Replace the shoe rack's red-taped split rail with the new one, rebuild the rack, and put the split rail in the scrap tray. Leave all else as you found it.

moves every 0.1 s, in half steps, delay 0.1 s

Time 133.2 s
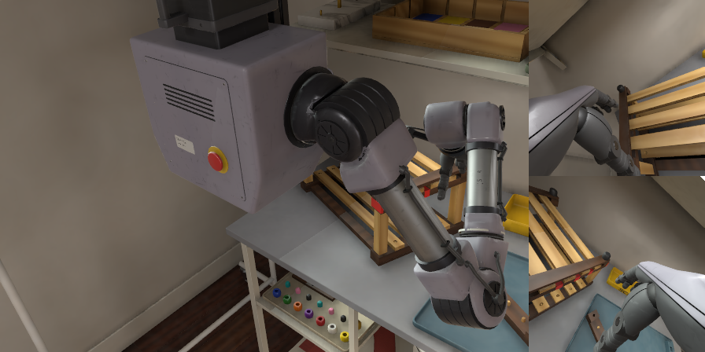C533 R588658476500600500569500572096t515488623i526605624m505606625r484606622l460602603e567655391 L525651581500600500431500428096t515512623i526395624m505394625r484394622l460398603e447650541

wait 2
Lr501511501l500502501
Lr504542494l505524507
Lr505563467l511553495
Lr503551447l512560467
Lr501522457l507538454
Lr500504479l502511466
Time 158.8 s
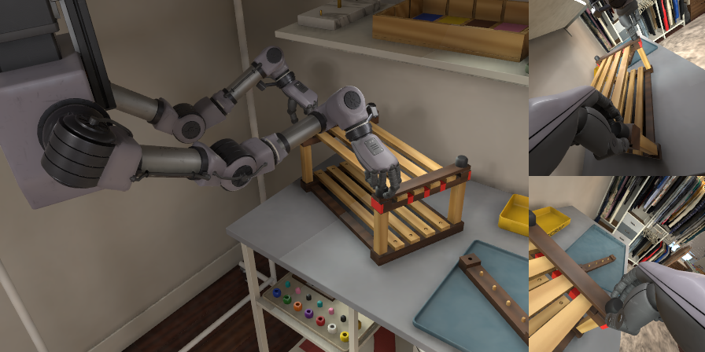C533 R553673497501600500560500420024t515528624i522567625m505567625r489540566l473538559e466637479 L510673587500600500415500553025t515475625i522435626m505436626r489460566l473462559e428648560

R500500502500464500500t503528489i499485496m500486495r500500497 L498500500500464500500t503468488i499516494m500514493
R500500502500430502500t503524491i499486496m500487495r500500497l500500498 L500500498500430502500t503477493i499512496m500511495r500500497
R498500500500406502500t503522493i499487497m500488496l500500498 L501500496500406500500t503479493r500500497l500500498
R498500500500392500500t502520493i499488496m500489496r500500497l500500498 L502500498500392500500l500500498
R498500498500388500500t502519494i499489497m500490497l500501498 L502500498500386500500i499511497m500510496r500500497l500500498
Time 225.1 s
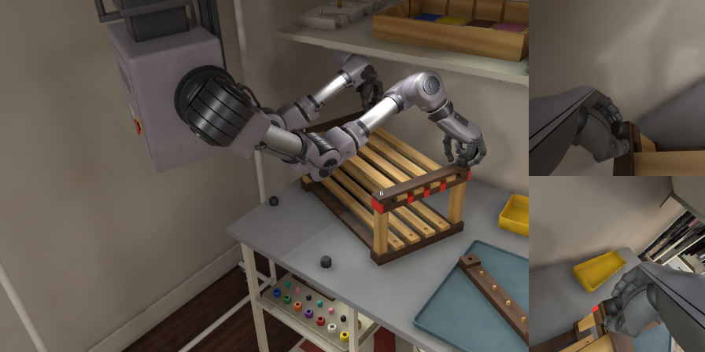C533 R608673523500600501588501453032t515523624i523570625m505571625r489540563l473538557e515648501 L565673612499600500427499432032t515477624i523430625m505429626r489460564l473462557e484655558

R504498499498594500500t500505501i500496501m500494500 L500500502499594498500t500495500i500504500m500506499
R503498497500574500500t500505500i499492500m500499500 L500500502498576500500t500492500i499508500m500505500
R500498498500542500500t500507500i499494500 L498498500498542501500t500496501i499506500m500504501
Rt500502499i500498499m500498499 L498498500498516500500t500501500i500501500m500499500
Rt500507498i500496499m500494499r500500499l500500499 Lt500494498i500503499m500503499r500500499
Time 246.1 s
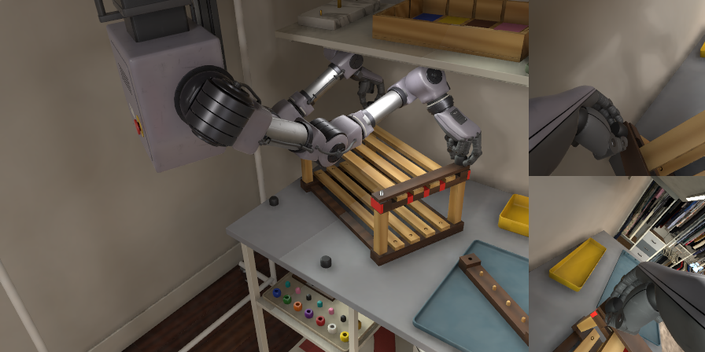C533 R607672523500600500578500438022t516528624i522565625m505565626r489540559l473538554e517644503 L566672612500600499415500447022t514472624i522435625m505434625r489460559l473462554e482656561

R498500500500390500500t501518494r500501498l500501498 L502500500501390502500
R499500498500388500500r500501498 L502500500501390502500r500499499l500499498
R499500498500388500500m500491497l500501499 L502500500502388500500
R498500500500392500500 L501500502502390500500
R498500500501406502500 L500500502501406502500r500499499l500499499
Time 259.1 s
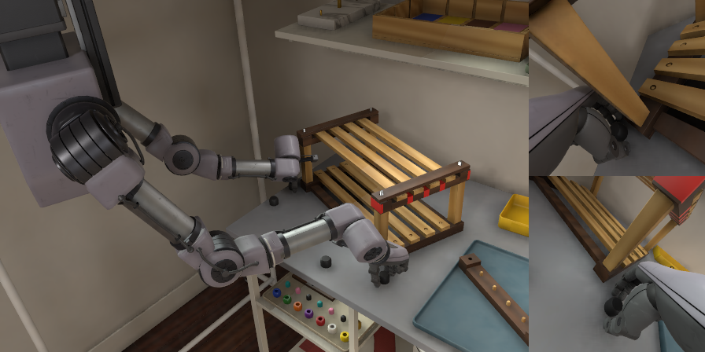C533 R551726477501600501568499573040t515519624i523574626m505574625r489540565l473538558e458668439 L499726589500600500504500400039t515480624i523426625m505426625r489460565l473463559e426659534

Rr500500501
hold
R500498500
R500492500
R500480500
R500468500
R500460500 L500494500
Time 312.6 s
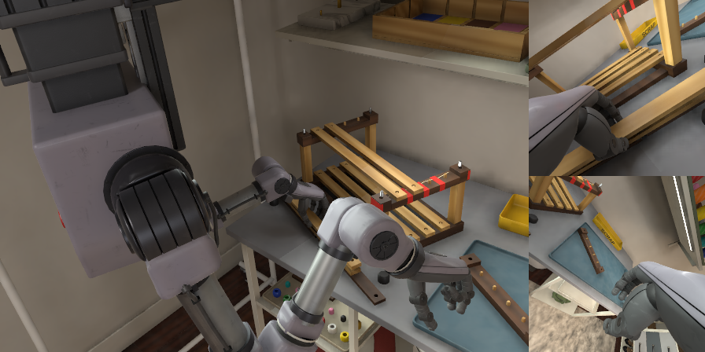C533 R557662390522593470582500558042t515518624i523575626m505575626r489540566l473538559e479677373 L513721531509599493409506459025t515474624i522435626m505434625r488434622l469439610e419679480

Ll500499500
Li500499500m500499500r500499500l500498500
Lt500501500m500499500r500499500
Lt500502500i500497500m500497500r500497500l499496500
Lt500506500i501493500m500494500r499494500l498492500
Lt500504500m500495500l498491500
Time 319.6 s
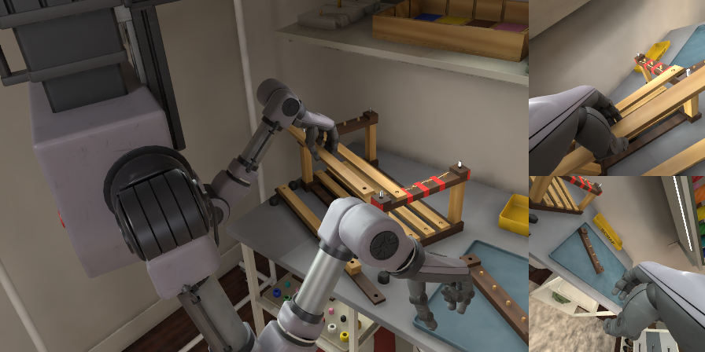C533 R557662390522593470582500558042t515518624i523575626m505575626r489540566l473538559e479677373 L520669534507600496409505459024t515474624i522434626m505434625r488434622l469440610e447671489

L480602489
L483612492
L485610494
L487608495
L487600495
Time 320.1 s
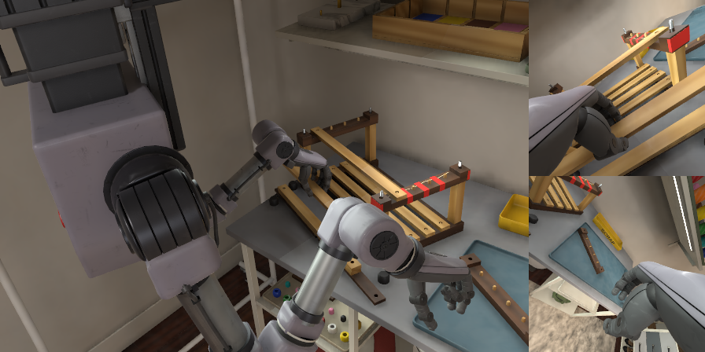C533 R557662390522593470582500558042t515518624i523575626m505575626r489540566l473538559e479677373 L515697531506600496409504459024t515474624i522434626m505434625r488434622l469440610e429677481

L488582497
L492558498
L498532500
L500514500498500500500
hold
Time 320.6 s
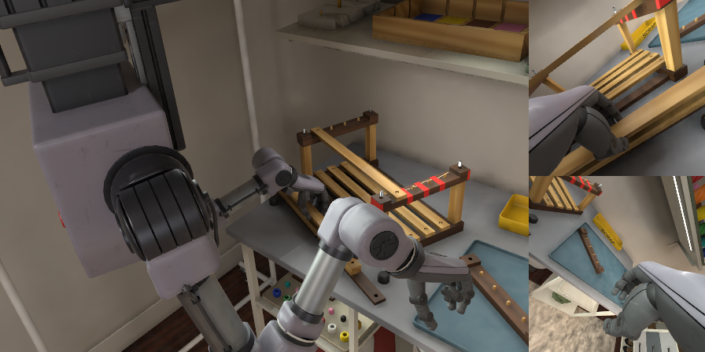C533 R557662390522593470582500558042t515518624i523575626m505575626r489540566l473538559e479677373 L513714531506600496409504459024t515474624i522434626m505434625r488434622l469440610e422679479

hold
hold
L500506500
L500512498502498499500
L500520498
L500522498t502480494i499512497m500505499
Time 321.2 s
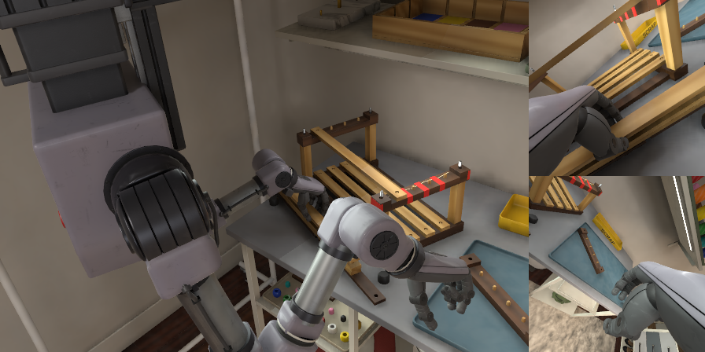C533 R557662390522593470582500558042t515518624i523575626m505575626r489540566l473538559e479677373 L513715531507600496409504459024t515474624i522434626m505434625r488434622l469440610e421679479

L500516502t501493498i500504499m500502499r500501500
L500508500t500501500i500499500m500499500r500499500
Ll500499500
Li500499500m500499500r500499500l500498500
Lt500501500m500499500r500499500
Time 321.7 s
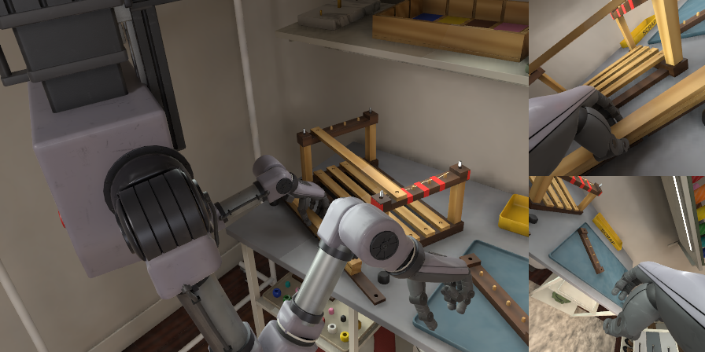C533 R557662390522593470582500558042t515518624i523575626m505575626r489540566l473538559e479677373 L513719530507600496409505458029t515476624i522432626m505432625r487432622l469439610e421679478

Lt500502500i500497500m500497500r500497500l499496500
Lt500506500i501493500m500494500r499494500l498492500
Lt500504500i501495500m500495500l498492500
Ll498491500
hold
L500492500t500499500
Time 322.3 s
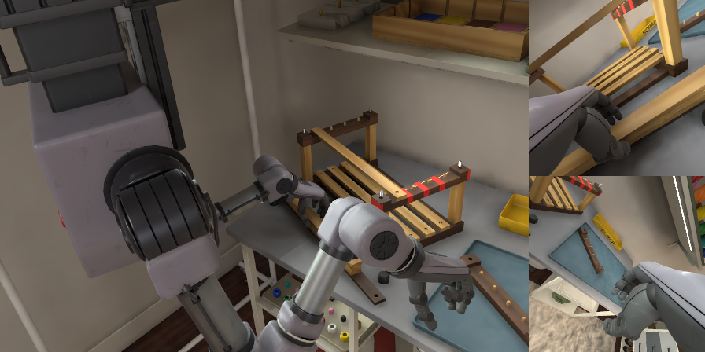C533 R557662390522593470582500558042t515518624i523575626m505575626r489540566l473538559e479677373 L513719530507600496409505458039t515480624i523427626m505426625r487427622l467430610e421679478

L500482500
L500472500
L502464500
L507452504
L513440507t500499500i500502500m500502500r500502500l500501500
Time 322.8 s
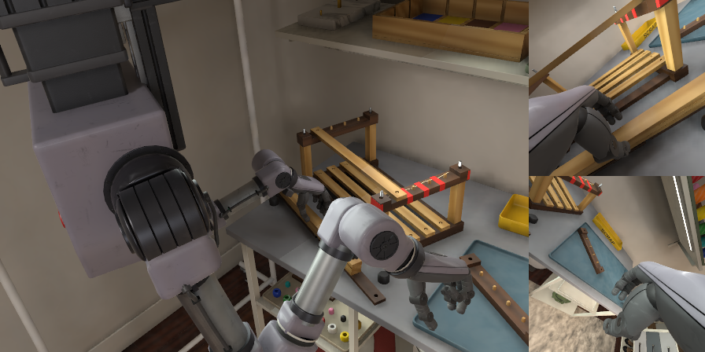C533 R557662390522593470582500558042t515518624i523575626m505575626r489540566l473538559e479677373 L513713530507600496409505458038t515480624i523427626m505426625r487426622l466426610e422679478

L524422512
L533410516t500499500
L539400519498500500500
L540400520
L542404520498500501500
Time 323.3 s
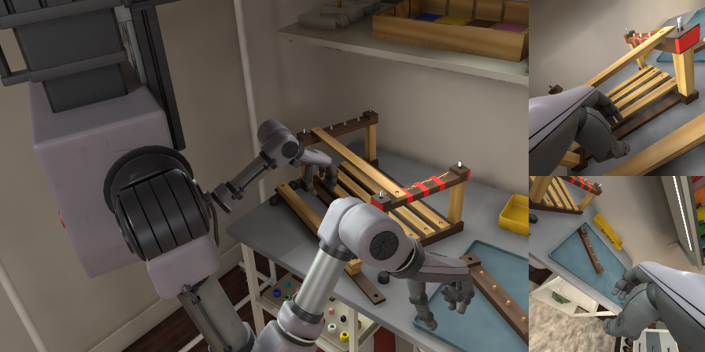C533 R557662390522593470582500558042t515518624i523575626m505575626r489540566l473538559e479677373 L520692534507600496409505458035t515479624i523429626m505428625r487428622l467427610e434676484

L548410522
L561432529
L572458536
L570484535498500500500
L559502528
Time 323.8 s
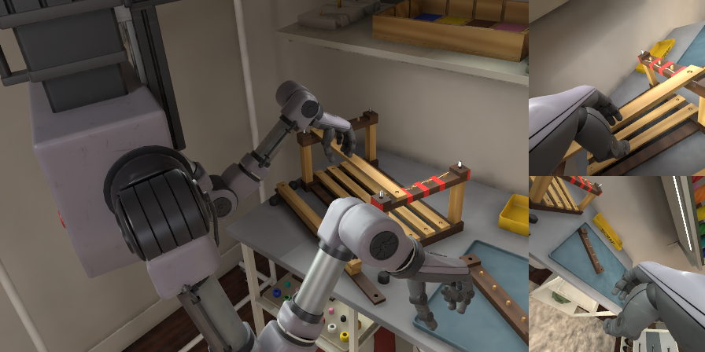C533 R557662390522593470582500558042t515518624i523575626m505575626r489540566l473538559e479677373 L535672541506600494409503458035t515479624i523429626m505428625r487428622l467427610e454667494

L535512517
L515512506
L502510500
hold
hold
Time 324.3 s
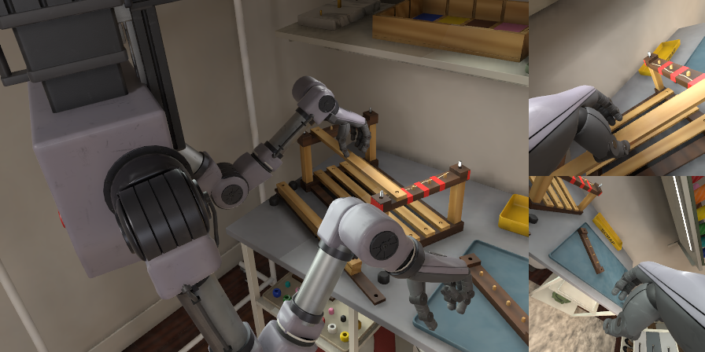C533 R557662390522593470582500558042t515518624i523575626m505575626r489540566l473538559e479677373 L543673545507600493409503458035t515478624i523429626m505428625r487428622l467427610e459662498

hold
L498508500
L498516500
L498524501
L500526502t500498500i500504500m500502500r500503500
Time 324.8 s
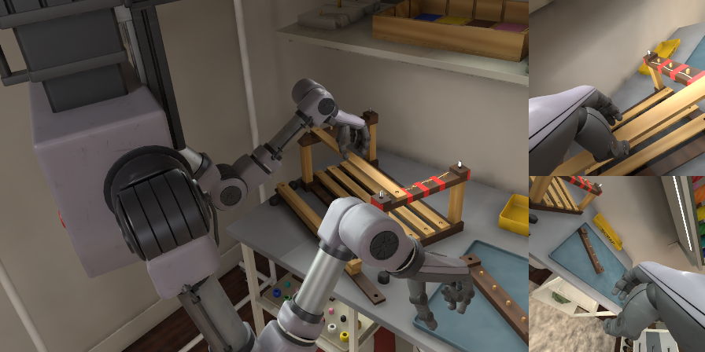C533 R557662390522593470582500558042t515518624i523575626m505575626r489540566l473538559e479677373 L543675545507600494409504458035t515478624i523429626m505428625r487428622l467427610e458663497

L500522500t500495500i499507500m500505500r501506500l501504500
L500514500t500491500i499507499m500505500l502507500
L498508500t500495500i500502499m500505500r501506500l502509500
L498504500t500501500m500505500r500501499l501505500
Lt500493498i500505499m500501499r500502499l501505500
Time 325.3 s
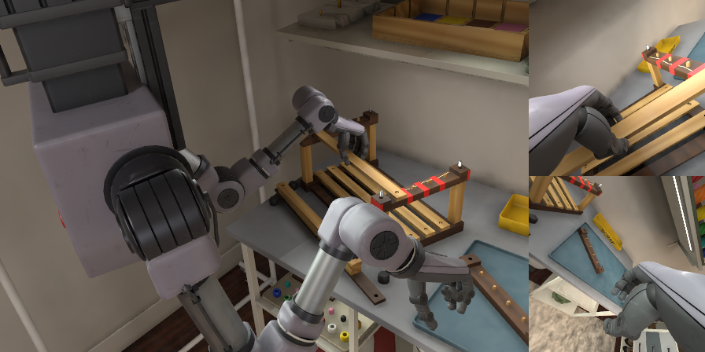C533 R557662390522593470582500558042t515518624i523575626m505575626r489540566l473538559e479677373 L543679545507600494409504458027t515475625i522433626m505433626r487433622l468434610e456664497

Lt501483495i499511498m500503498r500504499
Lt502474491i499515496m500505497r500503499
Lt503473491i499515495m500507497r500504499
L500500500m500507498r500505499
L500496500t503475492r500504499
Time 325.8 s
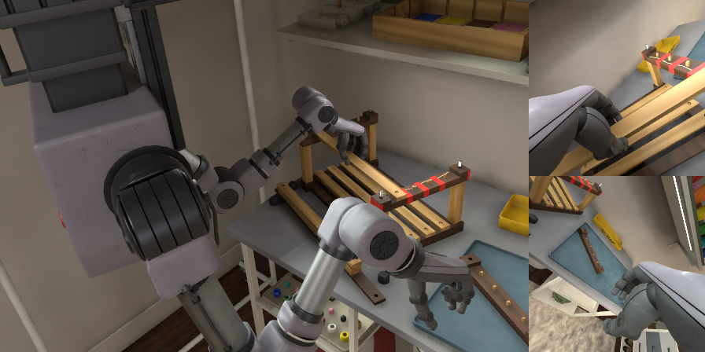C533 R557662390522593470582500558042t515518624i523575626m505575626r489540566l473538559e479677373 L543680545507600494409504458024t515473624i522434625m505433625r487433622l469439610e456665497

L500492500r500504499
L500484500r500505499
L500478500
L500480500
L500486500
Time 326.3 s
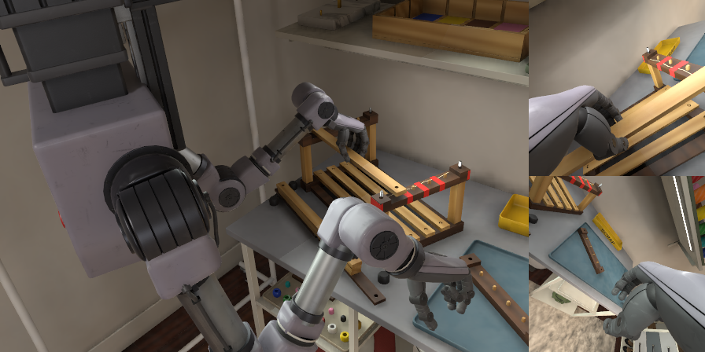C533 R557662390522593470582500558042t515518624i523575626m505575626r489540566l473538559e479677373 L542676545507600494409504458025t515473624i522434625m505434625r488434622l469439610e457664497

hold
hold
hold
L493484496
L483466492502500500500
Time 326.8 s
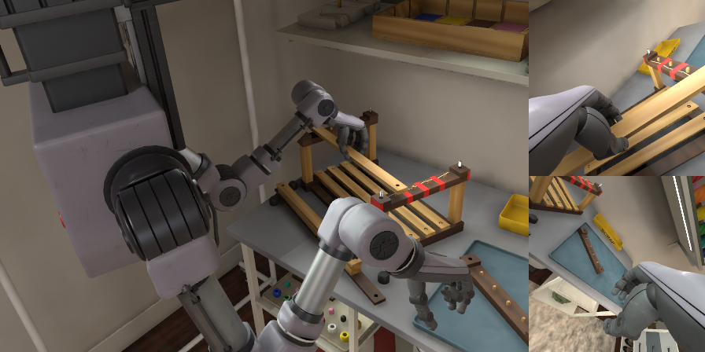C533 R557662390522593470582500558042t515518624i523575626m505575626r489540566l473538559e479677373 L542675545507600493409503458025t515473624i522434625m505434625r488434622l469439610e458663497

L467452484
L449452473502500500500
L428472464
L416500457
L420532463
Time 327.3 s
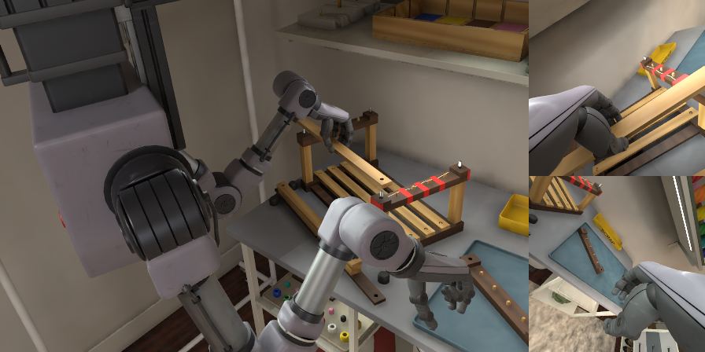C533 R557662390522593470582500558042t515518624i523575626m505575626r489540566l473538559e479677373 L529665538507600495409505458025t515474624i522434625m505434625r488434622l469439610e454666494

L437558471
L458582480
L472602487502500500500
L481610491
L483608492
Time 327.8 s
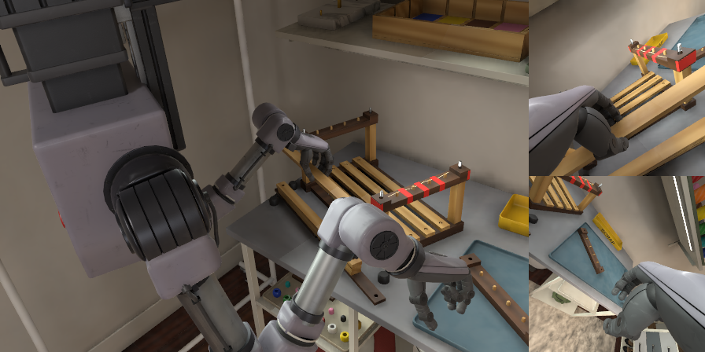C533 R557662390522593470582500558042t515518624i523575626m505575626r489540566l473538559e479677373 L516685532507600496409505458025t515474624i522434625m505434625r488434622l469439610e436676484

L485604494
L485596494
L491570496
L495546497
L498520500
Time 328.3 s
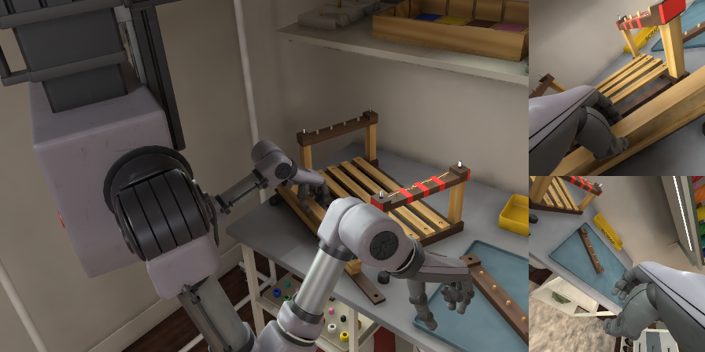C533 R557662390522593470582500558042t515518624i523575626m505575626r489540566l473538559e479677373 L513709531507600496409505458024t515474624i522434625m505434625r488434622l469439610e423678479

L500506502
hold
hold
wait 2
L500506500500502500500
L500514498
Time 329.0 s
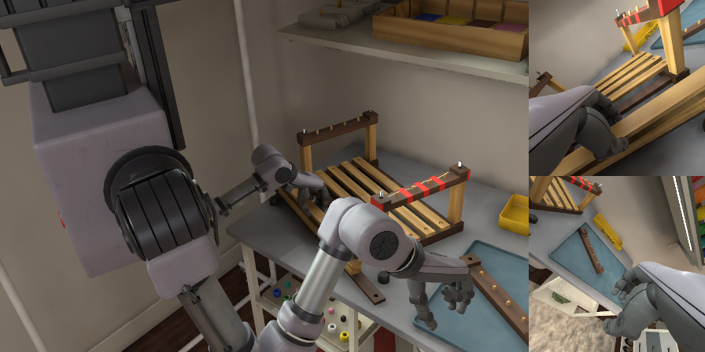C533 R557662390522593470582500558042t515518624i523575626m505575626r489540566l473538559e479677373 L513711531507600496409505458024t515474624i522434625m505434625r488434622l469439610e422678478

L500520498498502500500
L500522498t502480494i499511497m500505498
L500514500498502500500t501493498i500504499m500502499r500501500
L500508500t500501500i500499500m500499500r500499500
Ll500499500
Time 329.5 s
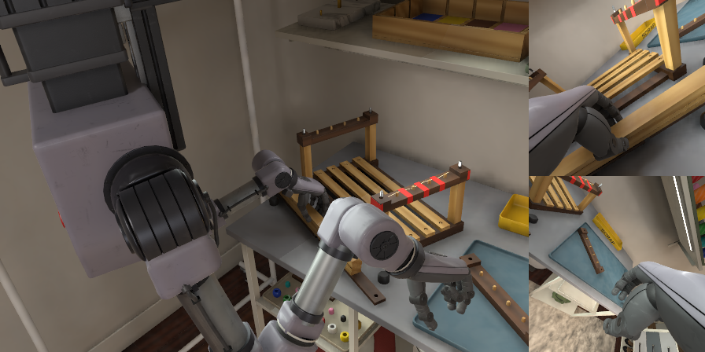C533 R557662390522593470582500558042t515518624i523575626m505575626r489540566l473538559e479677373 L513715530507600495409504460026t515475624i522434625m505433625r488434622l469439610e421679479

Li500499500m500499500r500499500l500498500
Lt500500499i500499500m500499500r500498500
Lt500502500i500497500m500497500r500497500l499496500
Lt500506500i501494500m500494500r499493500l498493500
Lt500505500i500495500m500495500l498491500
Lt500502500r500497499l498492500
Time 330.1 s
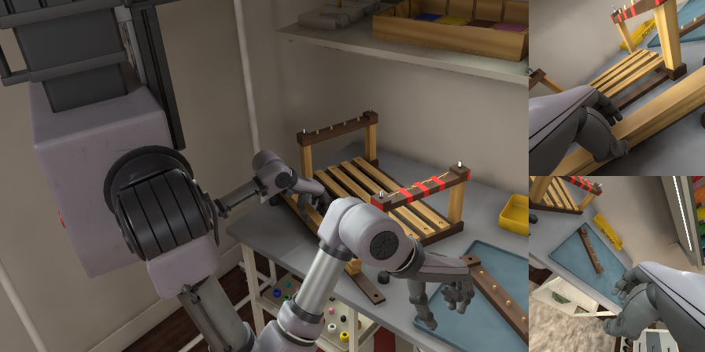C533 R557662390522593470582500558042t515518624i523575626m505575626r489540566l473538559e479677373 L513716531507600495409504460036t515479624i523428626m505428625r487428622l468432610e421679479

Ri500501500
Rt500495501i501507501m500504500r500499503l500500501
Rt500484501i502518501m500513501r501497519l501498511
Rt500475499i502522500m500523500r499519546l499506534
Rt501476497i502519498m500525499r496553552l493535547
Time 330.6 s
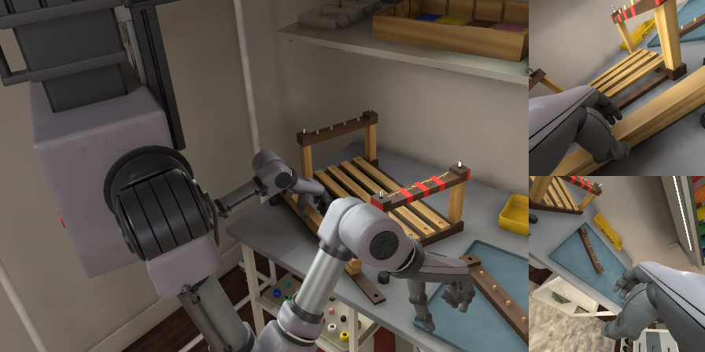C533 R557662390522593470582500558062t515508626i524588627m505584627r489537578l474536566e479677373 L513716531507600495409504460039t515480624i523427626m505426625r487427621l466426610e421679479

Rt501484498i501513498m500518499r495566533l487563532
Rm500509499r496548509l488556509
Ri500504499r498519498l493532494
Rr499507499l498510495
hold
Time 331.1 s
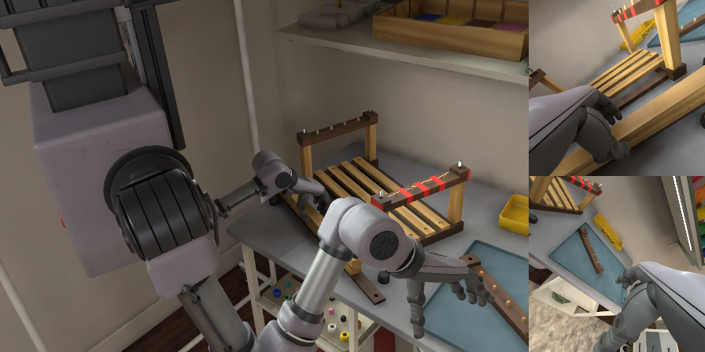C533 R557662390522593470582500558096t515488623i526605624m505606625r484603622l461599605e479677373 L513716531507600495409504460039t515480624i523427626m505426625r487427621l466426610e421679479

hold
hold
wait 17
R503500503502506500500t500507501i499494501m500497500r500497500l501497502 L500492500
R507502506504514501500t500511501i499491501m500494500r501494500l501494503 L500482500
R512504511505522503500t500513501i499489501m500491500r501491500l502492504 L500470502
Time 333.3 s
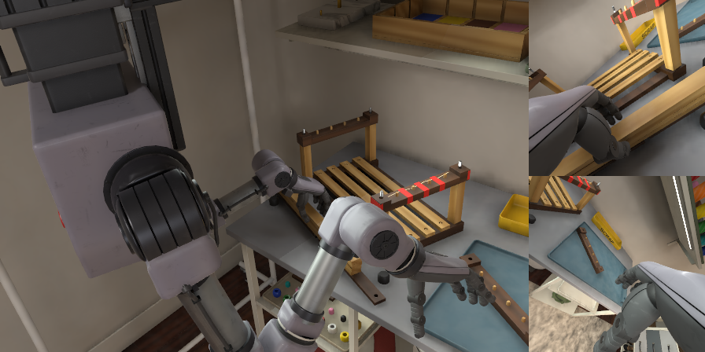C533 R558662390521593470583499555096t516492624i526602625m505604625r484604622l461598605e479677374 L513714530507600495409504460039t515480624i523427626m505426625r487427621l466426610e421679479

R516506512507528504500t499511500i499490500m500490500r501490500l502491503 L500464500
R519506515509532504500t499511500i499490500m500489500r501489500l502490502 L498462501502500500500
R521508515511534505500t500507500i499489500m500489500r501489500l502492501 L495466503
R521508517512536503500t500507500i499490500m500489500r501489500l501494500 L486462507505502503500
R519508515510536500500t500506500i500496500m500495500r500495500 L477454511511504507500
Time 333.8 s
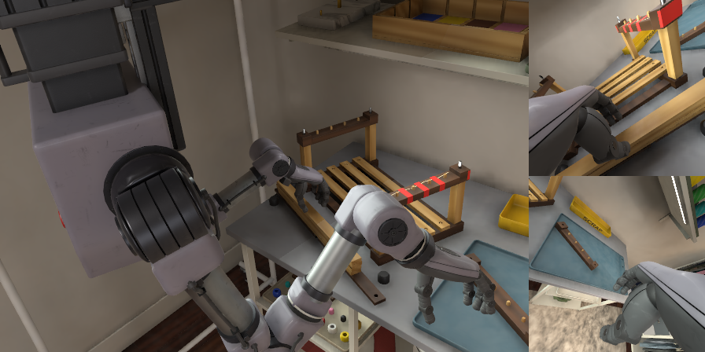C533 R562664394509596474595499530063t515508624i524585626m505588625r486588622l464583609e481675387 L512705531507600496408505460039t515480624i523427626m505426625r487427621l466426610e422678480

R517506514510534500500i500497500m500495500r500495500 L470448513515506508500
R519506515512536501500t500502500m500499500r500497500 L466442514517506508500
R519508515510536500500t501509499i499493499m500497499r500497500 L465440516516506510500
R519508515511534498500t500501500i500499500m500498500 L465440516514506510500
R519508515511534498500t500499500i500501500m500498500 L463440518515506508500
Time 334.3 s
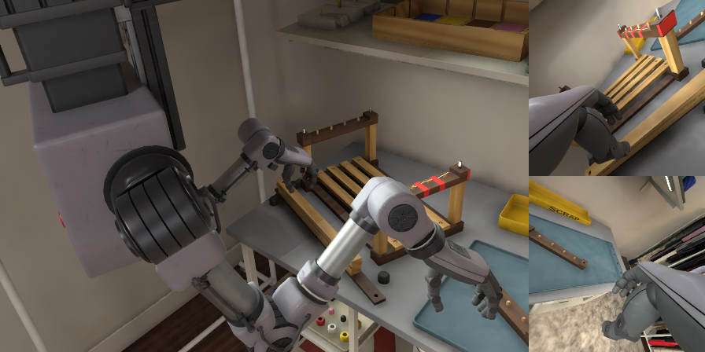C533 R567666398501598482600499497048t515517624i523577625m505582625r486581622l465581609e484673396 L503690535500600510406503465039t515480624i523427626m505426625r487427621l466426610e422678481

R517508514511534498500 L463442516517506508500
R517508514511534496500 L465442516517506508500
R517506514512534495500 L465440516517506508500
R517506514509534496500 L465442516517506508500
R517508514509534496500 L465442516517506508500
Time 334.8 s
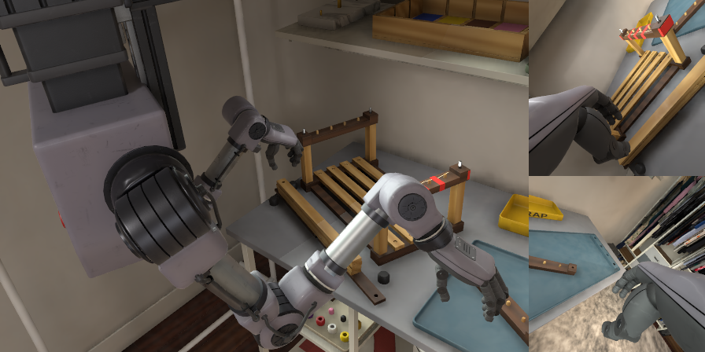C533 R571668403500600493594498465051t515514624i523580625m505581625r486581622l465581609e486671402 L493674540494597525404502471039t515480624i523427626m505426625r487427621l466426610e422678487

R514506511507528496500 L468448515515504508500
R508504508505520495500 L471454512513504505500
R505502505502510499500 L482470508507502504500
L490486506503502503500
R500500500500500500500
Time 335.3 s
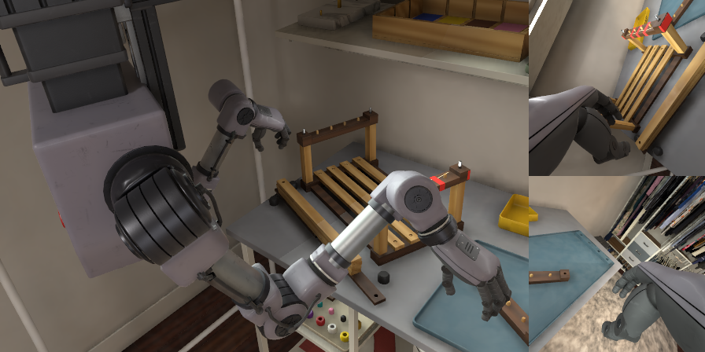C533 R574669405501600498585498447051t515514624i523580625m505581625r486581622l465581609e488669405 L486663544491593536403500474039t515480624i523427626m505426625r487427621l466426610e423677493

L500498500
hold
hold
B500501500
B502505500
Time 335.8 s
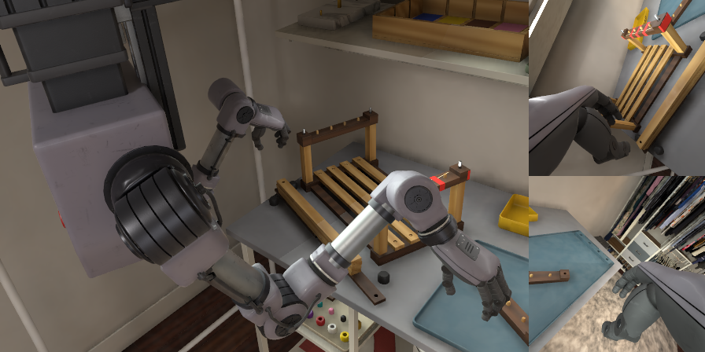C533 R574669405502600498585498448051t515514624i523580625m505581625r486581622l465581609e488669405 L486662544491593536403500475039t515480624i523427626m505426625r487427621l466426610e424677494

B505513500
B509523499
B514532499
B518541499
B520548499
